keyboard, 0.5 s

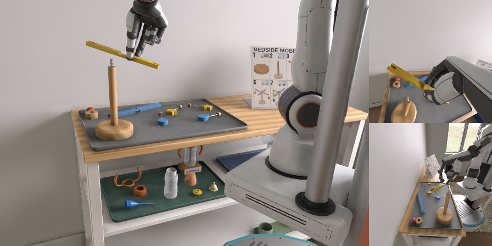R -162 153 1001, -27 95 12, 17 -8 98, 16, tips 21 46 177, 34 83 178, 9 83 178, -14 61 79, -31 59 73. Camera 431, 1 36 93, 100 -4 0

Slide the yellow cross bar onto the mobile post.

> a21 r17 s6 i4 q16 l3 x15
